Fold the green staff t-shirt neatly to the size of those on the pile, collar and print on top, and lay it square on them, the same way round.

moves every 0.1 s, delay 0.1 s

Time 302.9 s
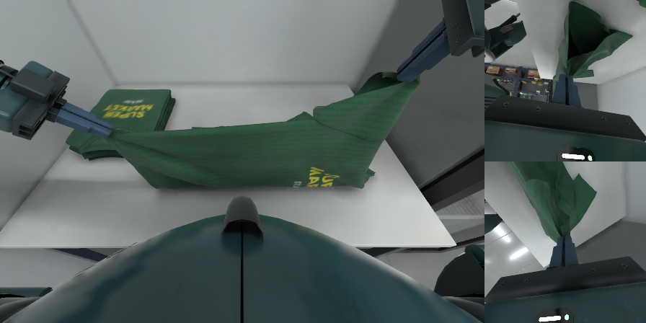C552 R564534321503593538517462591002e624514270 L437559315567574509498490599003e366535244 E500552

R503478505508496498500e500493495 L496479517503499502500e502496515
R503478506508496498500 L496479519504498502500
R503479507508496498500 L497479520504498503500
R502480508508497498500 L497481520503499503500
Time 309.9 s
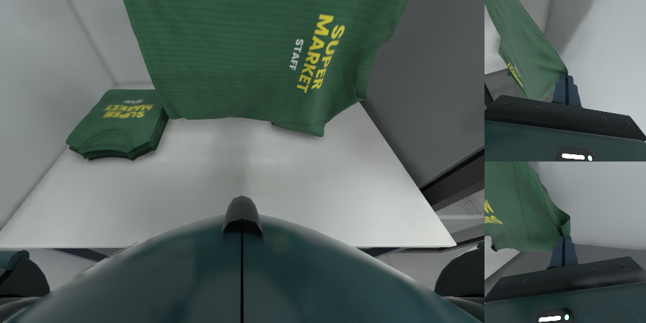C552 R572473376504550587503413550002e604497285 L439489382553553566479433571003e395509291 E500552

hold
hold
hold
hold
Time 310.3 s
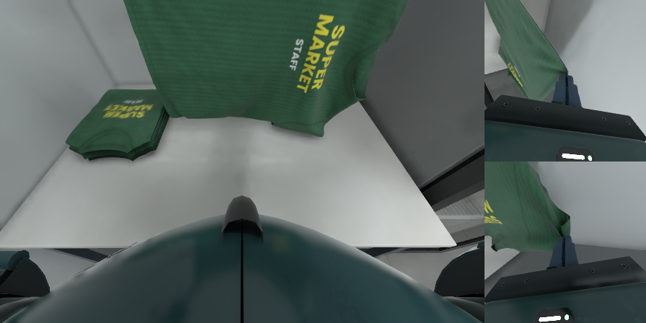C552 R572473376504550587503413550002e604497285 L439489382553553566479433571003e395509291 E500552

hold
hold
hold
hold
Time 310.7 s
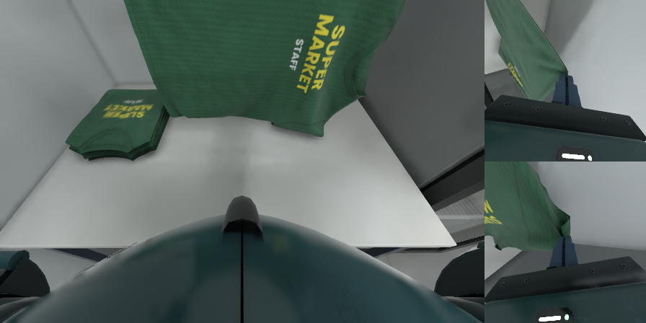C552 R572473376504550587503413550002e604497285 L439489382553553566479433571003e395509291 E500552

hold
hold
hold
hold
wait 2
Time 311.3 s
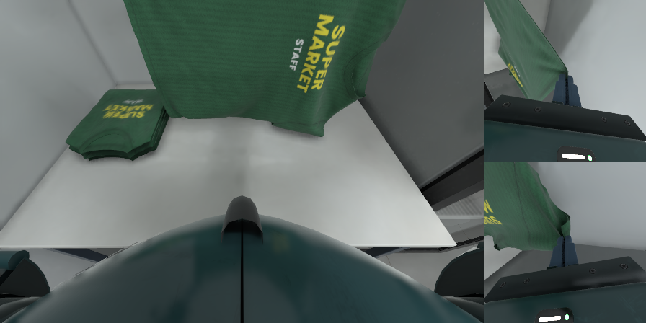C552 R572473376504550587503413550002e604497285 L439489382553553566479433571003e395509291 E500552

hold
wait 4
R499502498 L500502498
R499504495499500500500 L499506495499500500500
R498508491497500500500 L499510492497501499500
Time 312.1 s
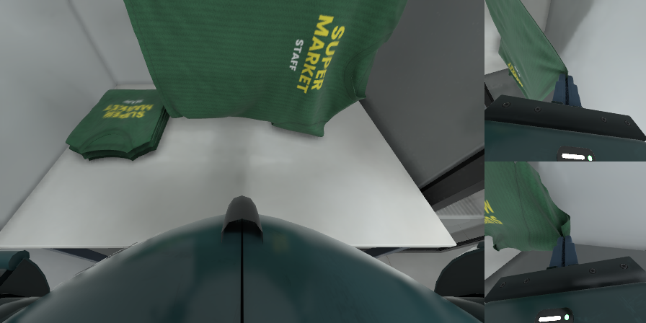C552 R571474375504550586503413550002e604497285 L439490382553553566478433571003e395510291 E500552

R498510487497500500500 L499514489495502499500
R498514484497500500500 L499518485494502500500
R497517480496500500500 L499522481494502500500
R497520477494500501500 L499524478493503500500
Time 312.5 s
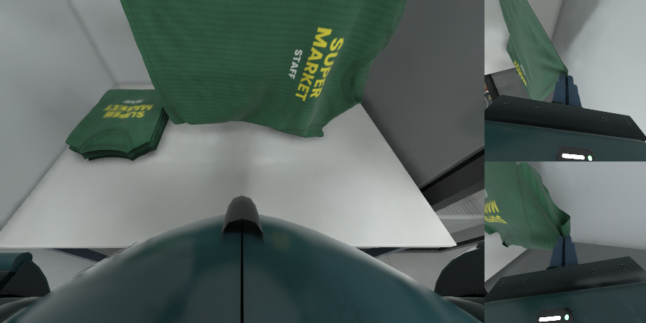C552 R570479370504554584503416554002e607499283 L439496377555558561480439576003e391513289 E500552

R497522475493499502500 L499525475492504499500
R498525471492498503500e515507487 L499527471491504499500
R498526468491498504500 L499529467490504499500e482512482
R497528465491498504500 L498530463489504499500e482511480
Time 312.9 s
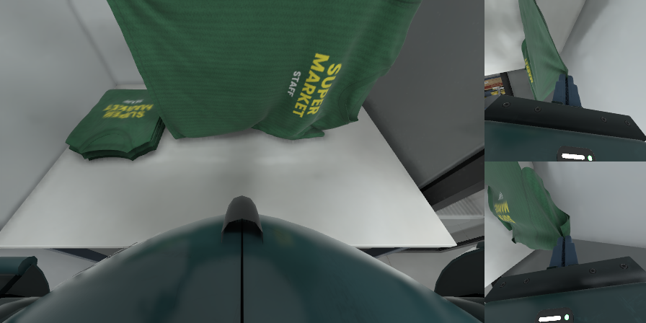C552 R569489358501562578505422562002e613502279 L439508365558563551483448584003e384519284 E500552

R497529464491498504500 L498531462489504499500e482513478
R497530465491498505500 L498532463489505499500
R497529466490497505500 L499530464489505499500
R498527469489497505500 L499528467491504500500
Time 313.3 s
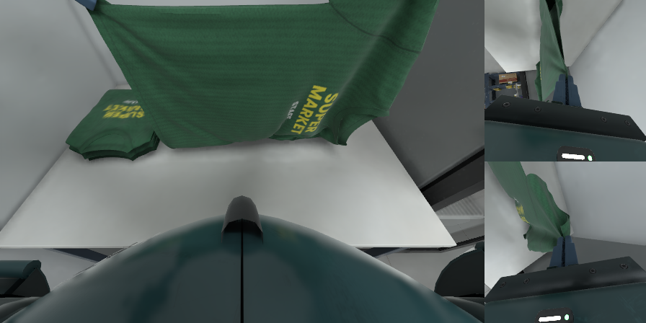C552 R568501343494571570508431572002e620507272 L438521349562569537487462592003e376525274 E500552

R498526471489498505500 L499526470493503500500
R498525472489498505500 L498526472493503500500
R498525473489497505500 L498525472493502500500
R498525473489497506500 L499525473494502500500
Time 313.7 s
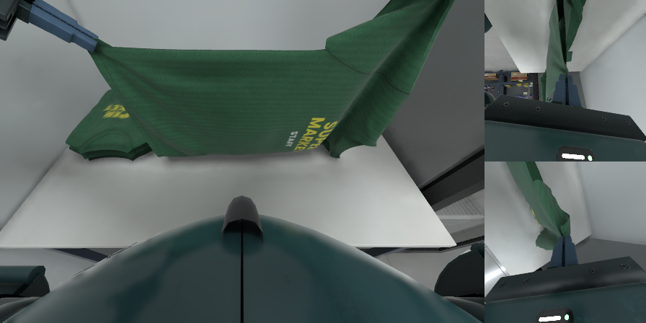C552 R567512330486581558509443582002e625513267 L437532336563573527491472596003e371530265 E500552

R498524473489497506500 L499524473494503500500
R498523474489497506500 L499524474494503500500
R498523475489497505500 L499524475494502501500
R499523475489498505500 L498523475494502501500
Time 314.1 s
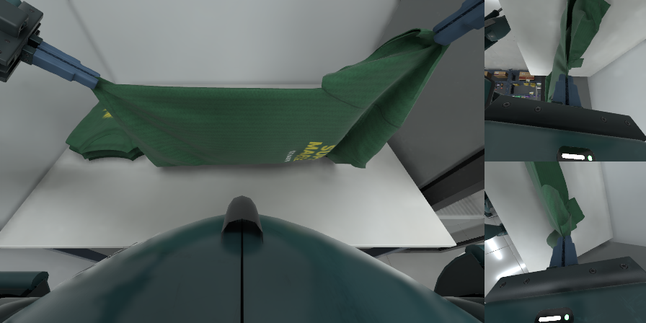C552 R566523319476587543510458590002e629519261 L437543325564574518494481598003e368533256 E500552

R500522476490498505500 L498522476494502500500
R500521477490497506500 L499521478494503500500
R500521478489497506500 L499521479494503500500
R500518481490498505500 L499518481494502500500
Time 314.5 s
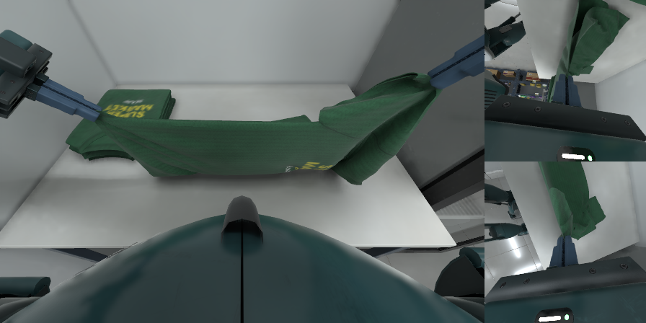C552 R566532309467590529510473596002e632525255 L436552315564576510498489599003e366534247 E500552

R500515485492498504500 L499515484495501500500
R500512489494498503500 L499512489496501501500
R500508492496499502500 L500508493497501501500
R500504496497499501500 L500504496
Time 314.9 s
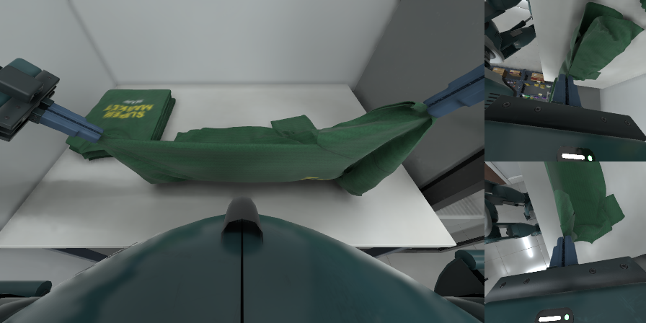C552 R566539303462590518508484598002e634528249 L436558309564577504500496600003e366534242 E500552

hold
hold
hold
hold
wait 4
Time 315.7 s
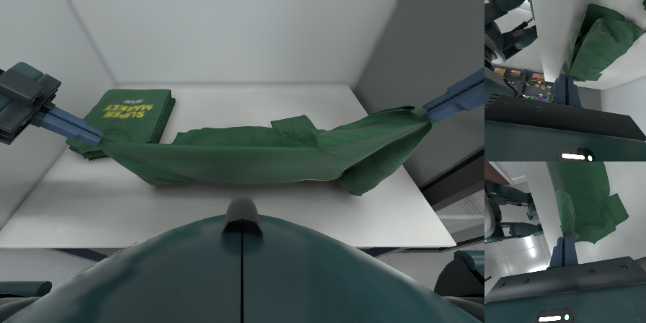C552 R566539302461591516507486599002e634529249 L436559308564577503500497600003e366534242 E500552

R500502495 L499503494500501500500
R500506489499500501500 L499508488499501500500
R500509483497500501500 L499512480
R501512480496499502500 L499515476499500500500
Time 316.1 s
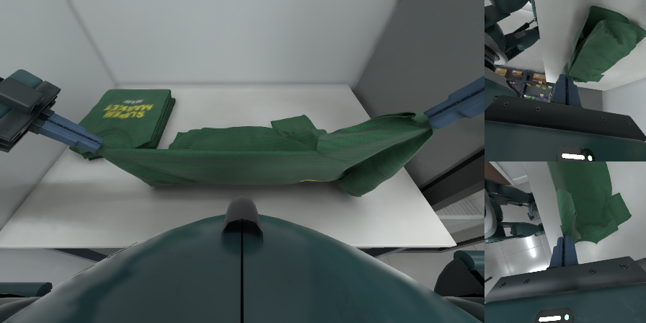C552 R566541299460590516508486599002e634530247 L436561305564577502500497600003e365534239 E500552

R501515479496499502500 L499519474498501500500
R500517479496499502500 L499521474e501500473
R500518482496499502500 L499521477498501500500e502501477
R500519485495499503500 L499521480
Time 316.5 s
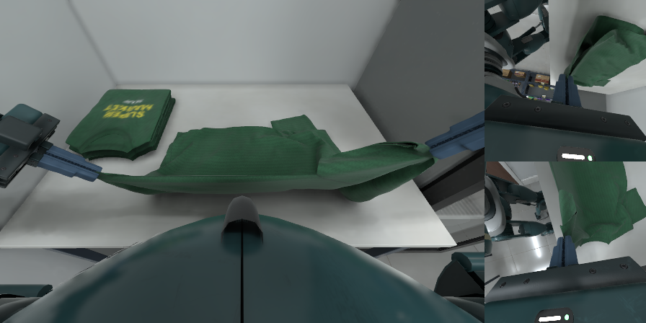C552 R566547290457590510507492599002e635533238 L435569294564577500501499600003e366533228 E500552

R500520489495499503500 L499520484498501500500
R500520492495498502500 L499519487
R500520495496499502500 L500518491498500500500
R499520496496499503500 L500518493498500501500
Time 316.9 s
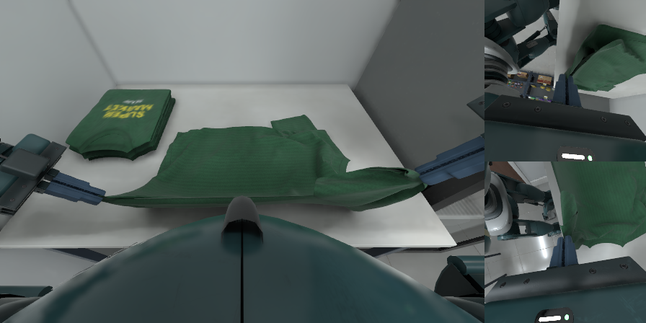C552 R566556286454589503505500600002e635536231 L435578287564576497502501600003e367533221 E500552

R499520497496499503500e499506493 L499517495498501501500e499499500
R500521499496499502500 L499517497498501500500e499502503
R501522507498500499500 L500516503e498502506
R501523515499501496500 L500515509
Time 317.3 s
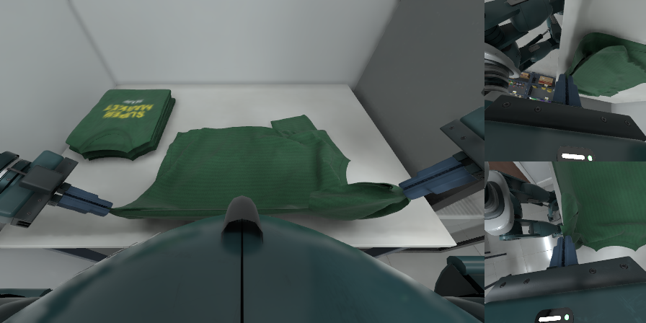C552 R565565285451587497503505600002e635538228 L435585285564576495503504600003e367533220 E500552

R501524529501502494500 L500515517
R501525541502503493500 L500514523501500500500
R501526548501503493500 L499514527
R500525550501503493500 L499513528501499501500
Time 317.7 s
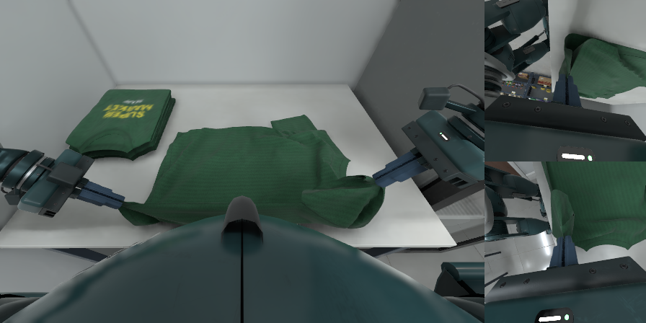C552 R566576299458591499507504600002e635535238 L435592293565576495503504600003e366534228 E500552

R500525546502503493500 L500513525501499501500
R500525540502503493500 L500513521
R500524534501503493500e491499532 L499513518501500500500
R500524530500504494500e491498528 L499514517
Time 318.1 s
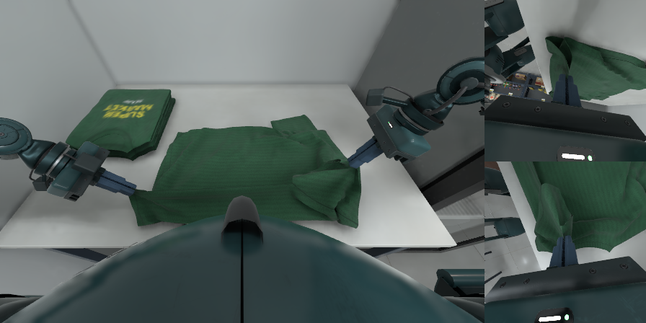C552 R566587317468595501511502599002e632534257 L435597303564577496503503600003e365537239 E500552

R500524529501504494500 L499514515501499500500
R500524527500504493500 L499514514
R500524525500504493500 L499513513501499500500
R500524523500504494500 L499513512501500500500
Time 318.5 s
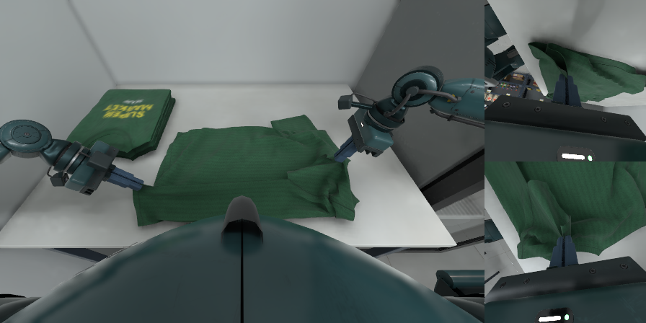C552 R566598329477597502516502599002e628535270 L435604310564577498502502600003e366539246 E500552

R500521519500503495500 L499512510
R500518515500503495500 L499511508501500500500
R500513511500502496500 L499508506
R500509507500502497500 L499506504
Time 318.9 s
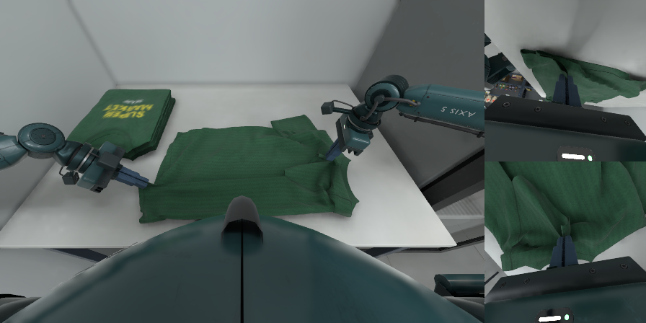C552 R566607337485599502521501598002e622537279 L434609314565576499502500600003e367541251 E500552

R500505504
hold
hold
hold
hold
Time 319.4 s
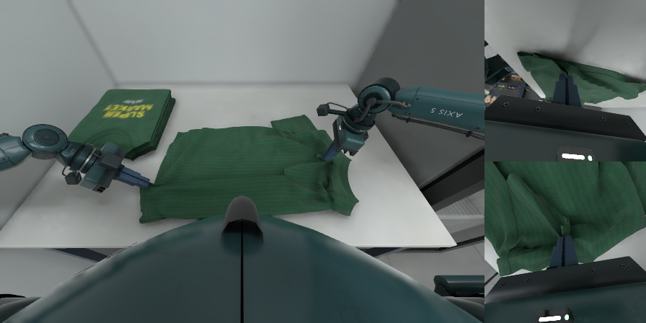C552 R565609338486599503522500597002e621537281 L434610315565576499502500600003e367542252 E500552

R500500500501500500514
hold
R500500500500500500500
hold
R500499500500500500514
